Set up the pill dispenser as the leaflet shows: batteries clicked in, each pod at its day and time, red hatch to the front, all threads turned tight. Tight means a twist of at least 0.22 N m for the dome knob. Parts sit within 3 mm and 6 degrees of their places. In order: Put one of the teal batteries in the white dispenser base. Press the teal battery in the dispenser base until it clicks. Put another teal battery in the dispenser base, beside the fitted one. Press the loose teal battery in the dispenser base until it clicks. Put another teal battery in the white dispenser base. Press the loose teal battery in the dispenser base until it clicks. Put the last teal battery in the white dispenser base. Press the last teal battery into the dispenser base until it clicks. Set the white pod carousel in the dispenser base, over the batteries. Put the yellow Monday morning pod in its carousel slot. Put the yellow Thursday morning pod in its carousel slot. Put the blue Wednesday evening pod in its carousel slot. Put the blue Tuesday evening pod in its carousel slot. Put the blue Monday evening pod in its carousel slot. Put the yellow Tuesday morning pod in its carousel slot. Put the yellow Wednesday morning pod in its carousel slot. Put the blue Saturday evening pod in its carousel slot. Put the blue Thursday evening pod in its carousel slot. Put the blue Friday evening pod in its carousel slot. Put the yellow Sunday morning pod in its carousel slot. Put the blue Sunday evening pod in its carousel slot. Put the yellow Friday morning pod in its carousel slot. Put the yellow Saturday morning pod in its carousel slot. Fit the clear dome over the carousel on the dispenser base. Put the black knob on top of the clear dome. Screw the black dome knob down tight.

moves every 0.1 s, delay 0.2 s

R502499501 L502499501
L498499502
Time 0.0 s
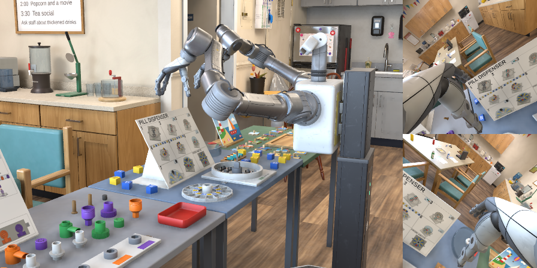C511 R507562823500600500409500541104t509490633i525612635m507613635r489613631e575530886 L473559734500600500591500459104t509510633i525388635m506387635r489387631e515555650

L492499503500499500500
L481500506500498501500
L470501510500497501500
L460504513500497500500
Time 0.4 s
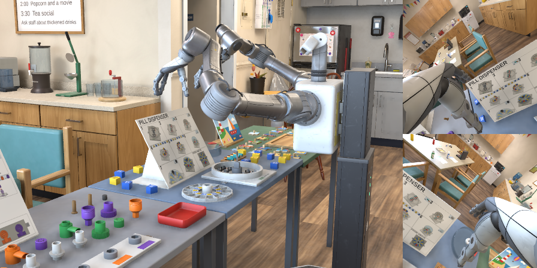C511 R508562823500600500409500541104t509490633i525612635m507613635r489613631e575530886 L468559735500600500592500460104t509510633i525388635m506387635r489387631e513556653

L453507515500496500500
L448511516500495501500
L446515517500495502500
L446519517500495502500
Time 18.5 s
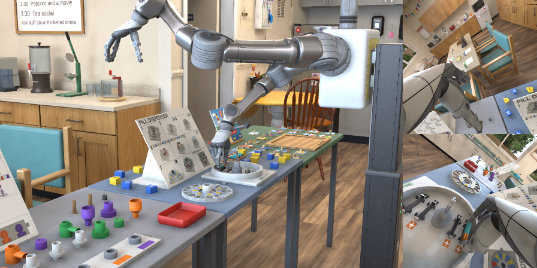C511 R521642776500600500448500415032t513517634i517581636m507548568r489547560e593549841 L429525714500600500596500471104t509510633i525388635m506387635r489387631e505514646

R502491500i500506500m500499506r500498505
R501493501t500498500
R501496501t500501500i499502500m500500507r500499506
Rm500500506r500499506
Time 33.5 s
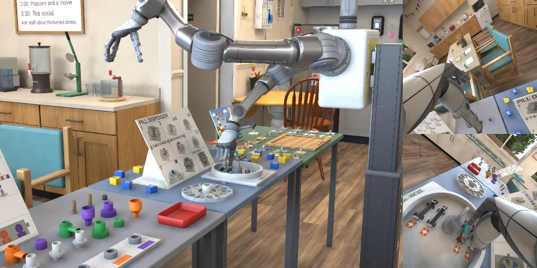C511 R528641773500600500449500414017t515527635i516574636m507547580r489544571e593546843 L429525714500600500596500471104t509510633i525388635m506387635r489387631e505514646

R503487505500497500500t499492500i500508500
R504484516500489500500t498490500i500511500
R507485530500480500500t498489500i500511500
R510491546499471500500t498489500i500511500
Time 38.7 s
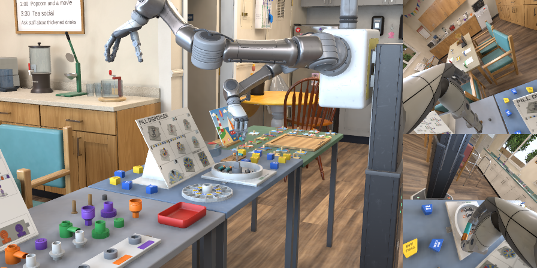C511 R544616798500600502520502402030t513517634i516578635m507549568r489546561e606533855 L429525714500600500596500471104t509510633i525388635m506387635r489387631e505514646

R505500440498533501500t501518497
R505502450498527501500t501518497
R504507463499520501500t501518497
R503517479499511501500t501518497
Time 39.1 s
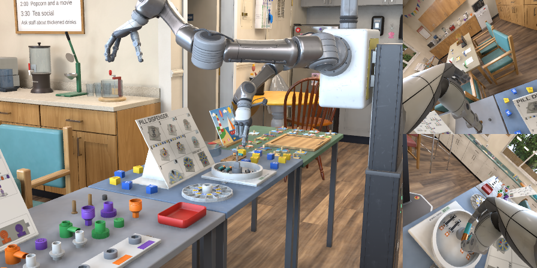C511 R546617772500600502469502405030t513517634i516578635m507549568r489546561e601527853 L429525714500600500596500471104t509510633i525388635m506387635r489387631e505514646

R503528492t501518497
R503536499t501518497
R503537501t501518497
R502531500t501518497
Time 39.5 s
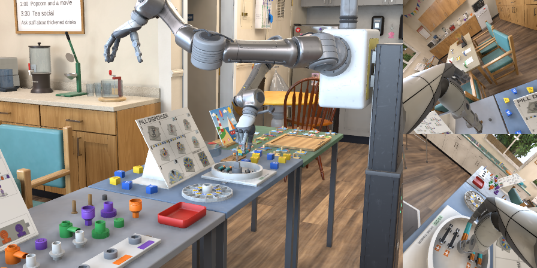C511 R547624762500600501452501412030t513517634i516578635m507549568r489546561e589521845 L428525714500600500596500471104t509510633i525388635m506387635r489387631e505514646

R502522499t501518497
R502511499t501518497
Rt500518497
Rt500518497
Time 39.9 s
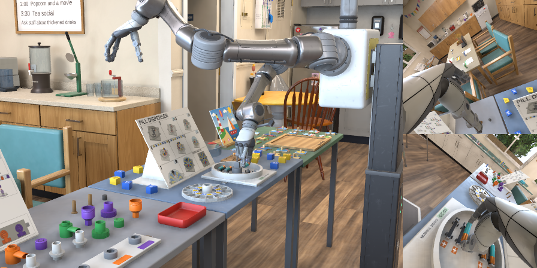C511 R547638762500600500452500412030t513517634i516578635m507549568r489546561e590534843 L429525715500600500596500471104t509510633i525388635m506387635r489387631e505514646

Rt500518497
Rt500518497
Rt500518497
Rt500518497
Rt500518497
Rt500518497
Rt500518497
R501499499500501500500t500518497
R501500499t500518497
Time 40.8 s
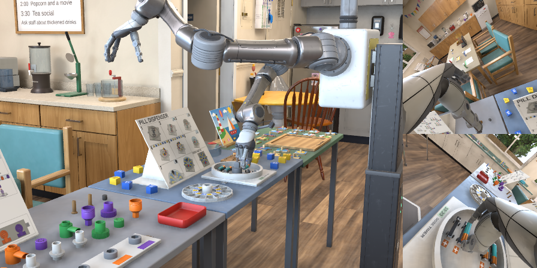C511 R547639762500600500452500412030t513517634i516578635m507549568r489546561e590534843 L429525714500600500596500471104t509510633i525388635m506387635r489387631e505514646

R500501499t500518497
R501504499t500518497
R501506499t500518497
R502506500t500518497
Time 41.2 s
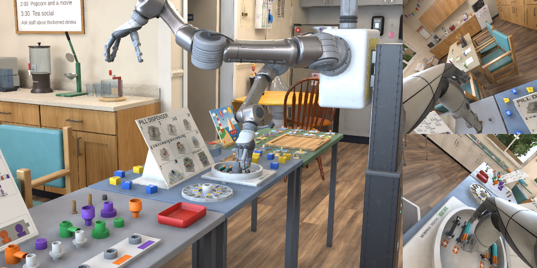C511 R546639762500600500451500413030t513517634i516578635m507549568r489546561e589535843 L429525714500600500596500471104t509510633i525388635m506387635r489387631e505514646

R502504500t500518497
Rt500518497
R502500499t500518497
Rt500518497
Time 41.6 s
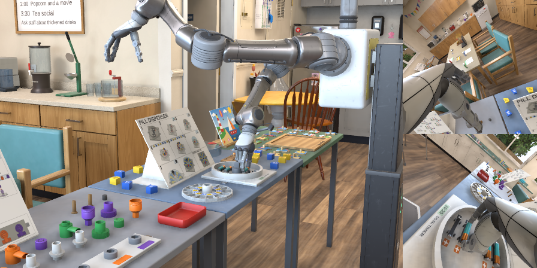C511 R546642762500600500451500413030t513517634i516578635m507549568r489546561e590537842 L429525714500600500596500471104t509510633i525388635m506387635r489387631e505514646

Rt500518497
Rt500514498i502486497
R502498499499501500500t500505499i501495499
Rt500499500i500501500
hold
R502498500i500501500
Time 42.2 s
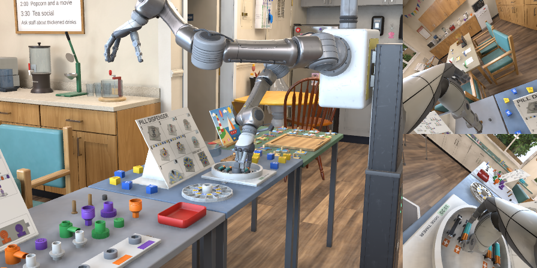C511 R546642762500600500451500413031t513516634i517578635m507549568r489546561e590538843 L429525714500600500596500471104t509510633i525388635m506387635r489387631e505514646

R502495500t500499500
R502492499t500498500i500502500
R502491499500499500500t500496500i500504500
R502491499t500497500i500505500m500499502r500499502
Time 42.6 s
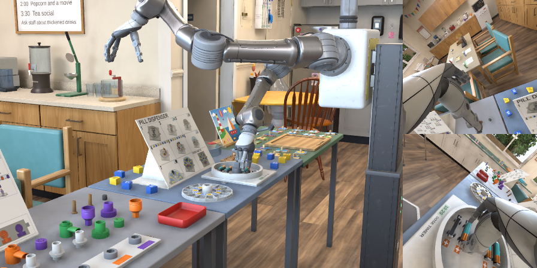C511 R546641762500600499451500413033t513515634i516580635m507549568r489546561e591537843 L429525714500600500596500471104t509510633i525388635m506387635r489387631e505514646

R502493500t500499500i500505500m500498507r500499505
Rt500502500m500498508r500499506
Rm500499508r500499506
Rt500502500m500500505r500499505
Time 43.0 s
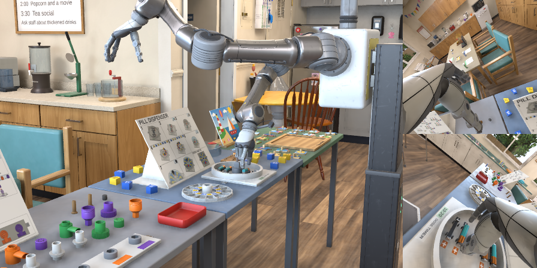C511 R546638762500600499452500412038t512512634i516585635m507548570r489545563e591535844 L429525714500600500596500471104t509510633i525388635m506387635r489387631e505514646

Ri500499500m500500504r500499505
R501500499t501504500i500495500
Rt501507500i500492500
R502500499501500501500t502510500i500490500
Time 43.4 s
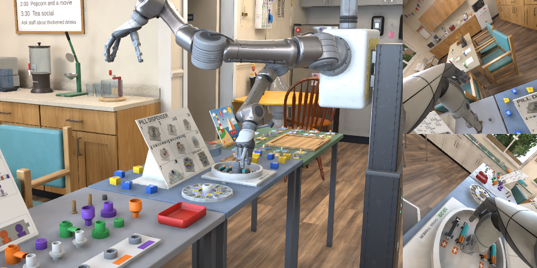C511 R546638762500600499452500413036t513514634i516586635m507547579r489544571e591535844 L429525714500600500596500471104t509510633i525388635m506387635r489387631e505514646

Rt502509500i500490500
R502500499t501508500i500495500
Rt501506500i500496500
Rt500504499i501492498m500500499r500500499
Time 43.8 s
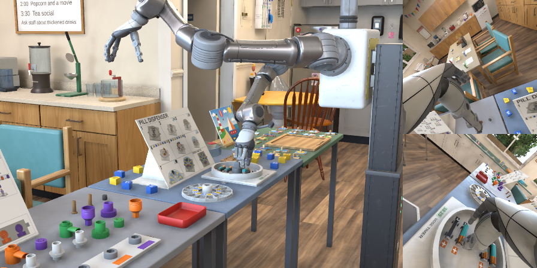C511 R546638762499600500452500412020t514525634i516575635m507547580r489544572e589534843 L429525714500600500596500471104t509510633i525388635m506387635r489387631e505514646

R502500499t500498500i500499500m500501500
R502501499t500500501i499500500
R502503499t500506499i500495499
R502503500t502520495i503481494m500500497r500500497
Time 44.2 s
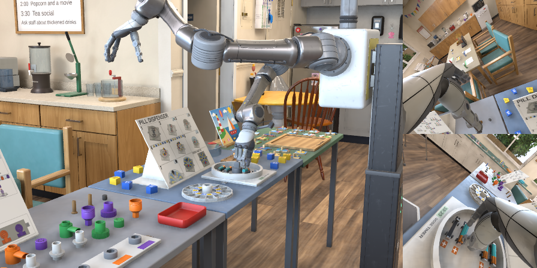C511 R546639762500600500452500412015t515528633i517570635m507547579r489544571e589535843 L429525714500600500596500471104t509510633i525388635m506387635r489387631e505514646

R502504500t503528490i505473490
R503505501t499495502i500503501m500500501r500500501
R504506502i498505501
R503505502i496513503
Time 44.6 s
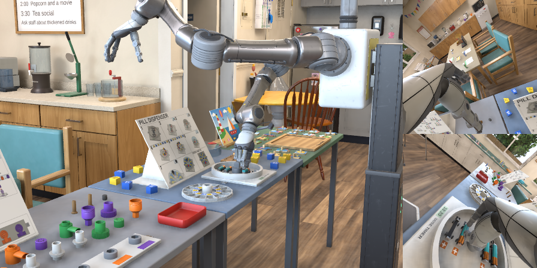C511 R546640761499600500452499412000t519549628i519566634m507547577r489544568e590537842 L428525714500600500596500471104t509510633i525388635m506387635r489387631e505514646

R502505501t498489503i497509502
R502506500t498489502i498508502
R501508500t498488502i498509502
R501499500t498487502i498510502
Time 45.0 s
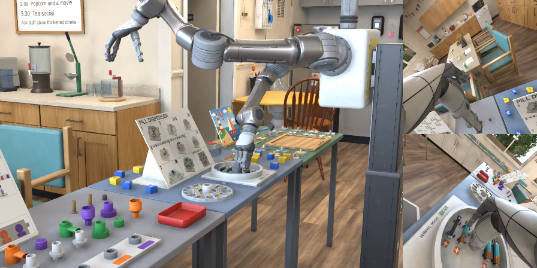C511 R546641762499600500452500413005t516537633i517568634m507548580r489544571e590537843 L429525714500600500596500470104t509510633i525388635m506387635r489387631e505514646

R502499501t498487502i498512502
Rt499493501
Rt500501499i500498499
Rt500503500i501495499
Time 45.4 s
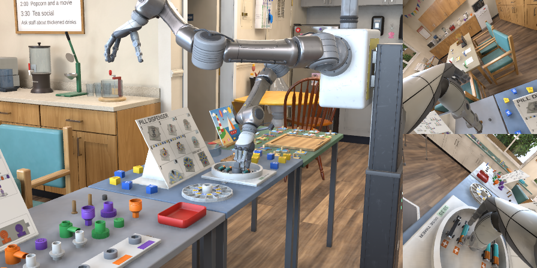C511 R546641762500600500452500413020t514525635i515576636m507548580r489544571e590537842 L428525714500600500596500471104t509510633i525388635m506387635r489387631e505515646

Ri501495499 L503498500
R502496500t500499500i501501500
R502489500t499495499i500506500
R501480499499500500500t499491499i500510500
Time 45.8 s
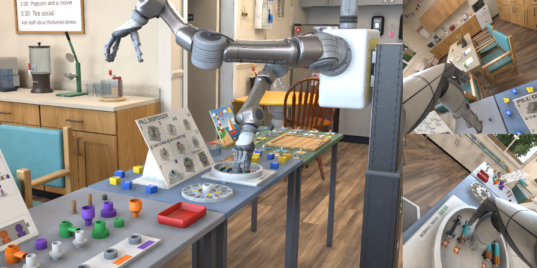C511 R546641762500600500452500412018t514526635i516573635m507548580r489544571e590536842 L429525714500600500596500471104t509510633i525388635m506387635r489387631e505514646

R502472499t499490500i500511500
R502471502t498490500i500511500
R502480506500497500500t498490500i500511500
R502489517501490499500t499491500i500509500
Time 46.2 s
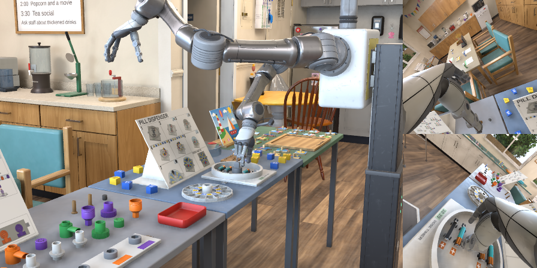C511 R546632762499600499452499413033t513517634i516584636m507548580r489544571e590528845 L429525714500600500596500471104t509510633i525388635m506387635r489387631e505514646

R501496537501481499500
R501499555499473500500
R502501564498468500500
R501500566499466500500
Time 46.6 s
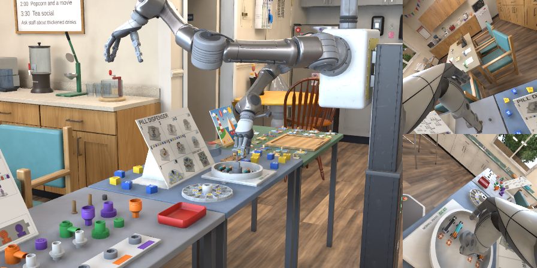C511 R546628773500600501470501405048t511507634i516595636m507548580r489544571e605539853 L429525714500600500596500471104t509510633i525388635m506387635r489387631e505514646

R499500567500466500500
R499500567501466499500
R499500567501466499500
R500500567502466500500
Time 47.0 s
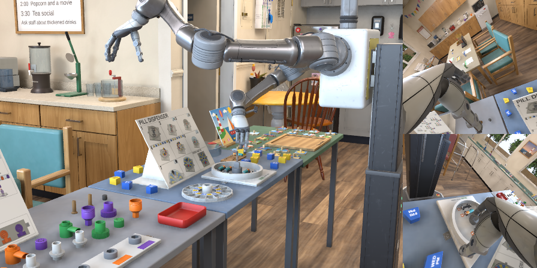C511 R546628802499600499519499402048t511507634i516595636m507548580r489544571e609542854 L429525714500600500596500471104t509510633i525388635m506387635r489387631e505514646

R500501567502465500500
R500504566502466499500
R500514562502468499500
R499521553503472499500
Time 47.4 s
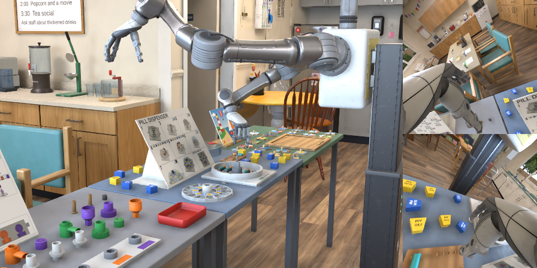C511 R546628827499600498559499419048t511507634i516595636m507548580r489544571e603541851 L429525715500600500596500471104t509510633i525388635m506387635r489387631e505514646

R500521535503481499500
R501516518503490500500
R502508507
hold
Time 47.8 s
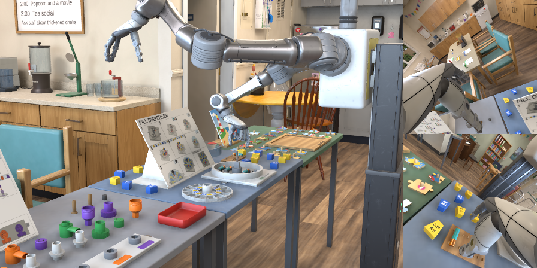C511 R546636848501600498585498447048t511507634i516595636m507548580r489544571e593546842 L429525715500600500596500471104t509510633i525388635m506387635r489387631e505514646

R501499500
R501499500501499500500
hold
hold
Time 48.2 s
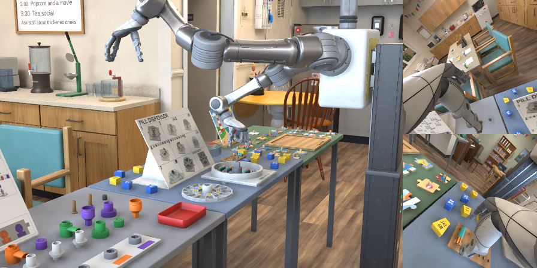C511 R546638850500600500587500450048t511507634i516595636m507548580r489544571e592547841 L429525714500600500596500471104t509510633i525388635m506387635r489387631e505514645

hold
R502506500t500499500
R502512500t500502500i500496500
R502515499500499501500t501505500i500493500
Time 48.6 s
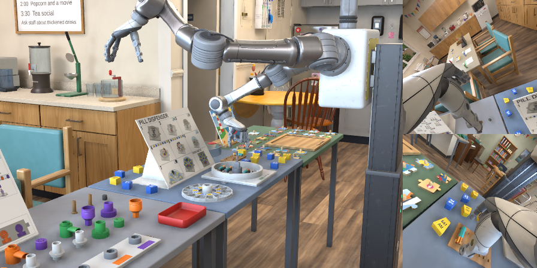C511 R545638850500600500587500451048t511506634i516595636m507548580r489544571e592548840 L429525714500600500596500471104t509510633i525388635m506387635r489387631e505514646

R501515499t502509500i500490500
R502511499t502509500i500489500
R502506499t502509500i500489500
Rt502509500i500495500
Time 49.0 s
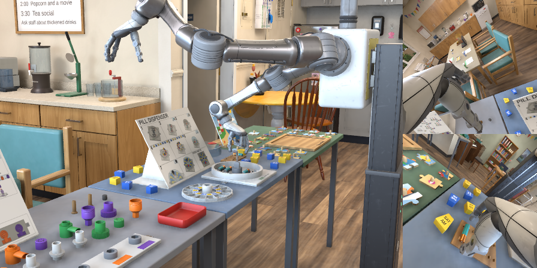C511 R545644851500600500588500452041t512511634i516588636m507548580r489544571e590553836 L429525714500600500596500471104t509510633i525388635m506387635r489387631e505514646

Rt501503500
Rt500502499i501493498m500499499r500500499
Rt500507498i502485497m500500496r500500497
Rt500513498i502481496
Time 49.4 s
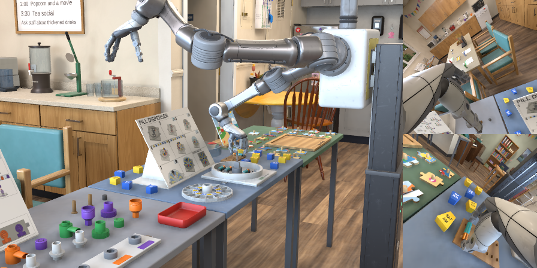C511 R545646851500600500588500452030t513518634i516582636m507548580r489544571e589554835 L429525714500600500596500471104t509510633i525388635m506387635r489387631e505514646

R502498498t500516498i501485497m500500496r500500497
R503491493500503500500t501519497i501484497m500500497r500500497
R504482485500507500500t501520497m500500497r500500497
R506473469500515500500t501519497m500500497r500500497
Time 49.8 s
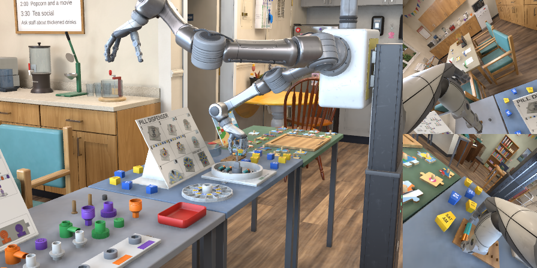C511 R545646851500600500588500452030t513516634i517577635m507547576r489544568e589554835 L429525714500600500596500471104t509510633i525388635m506387635r489387631e505514646

R507467452500523500500t501518497m500500497r500501497
R508470440499529500500t501518497i502483496m500500497r500501497
R508479436499532500500t501518497m500500497r500501497
R508489435498533500500t501518497m500500497
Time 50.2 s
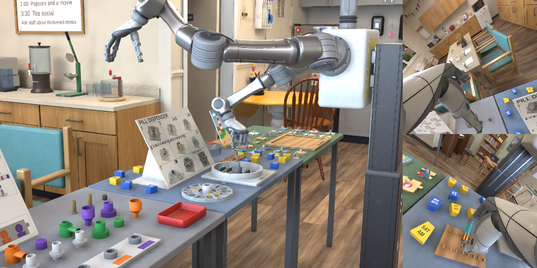C511 R547635835500600502572502431029t513517634i516578635m507547572r489544564e601543849 L429525715500600500596500471104t509510633i525388635m506387635r489387631e505514645

R507495435498533500500t501518497m500501498r500501498
R507499434498533500500t501518497m500501498e515506506
R507499434498533501500t501518497r499502499e510504504
R508499434498532501500t501518497
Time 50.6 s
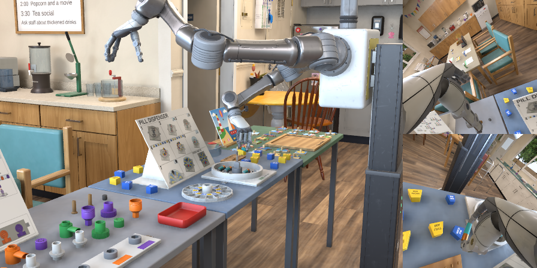C511 R549631811500600502538502408029t513517634i516578635m507548569r489545561e608543853 L429525714500600500596500471104t509510633i525388635m506387635r489387631e505514646

R508498435498532501500t501518497
R507498436499532501500t501518497
R506499438499531501500t501518497
R506504450498524502500t500517497e457474479
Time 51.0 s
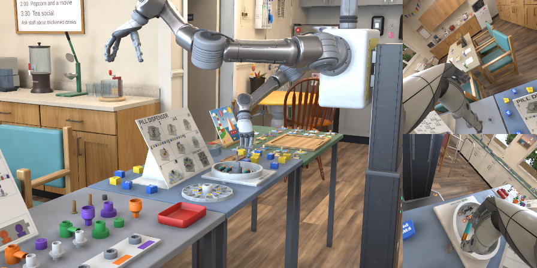C511 R552632780501600502486502401030t513517634i516578635m507548567r488547560e607541854 L429525714500600500596500471104t509510633i525388635m506387635r489387631e505514646

R506508464498517501500t500517497e457475475
R505510474499512500500t500517497e472493480
R504512484499507501500t500518497e493514491
R503513494t500518497e505523498
